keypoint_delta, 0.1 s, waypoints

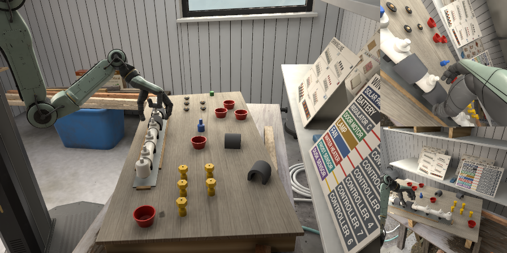R -173 466 1061, 1 92 -38, 100 -1 -1, 74, tips 19 10 149, 31 103 150, 8 103 150, -13 48 79. Base. Camera 1264, -3 44 90, 100 7 0

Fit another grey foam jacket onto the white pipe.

R516461494496500499505500499t500500500i500500500r500501499 B500500500
